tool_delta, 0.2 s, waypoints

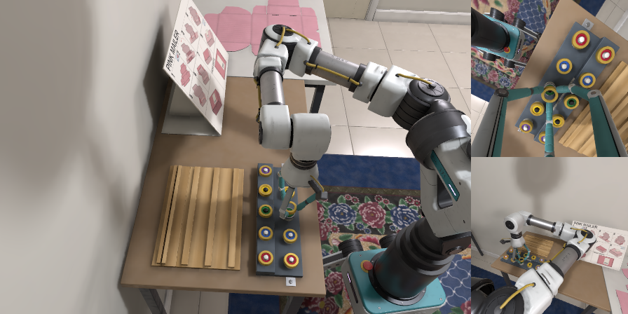R 160 850 502, 0 100 0, -100 0 4, 30, tips 0 -20 198, 18 12 199, -21 12 199. Camera 907, 1 79 62, 100 -2 0

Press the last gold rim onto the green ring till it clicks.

R501498507500500499485t500527491i465478483m537477481
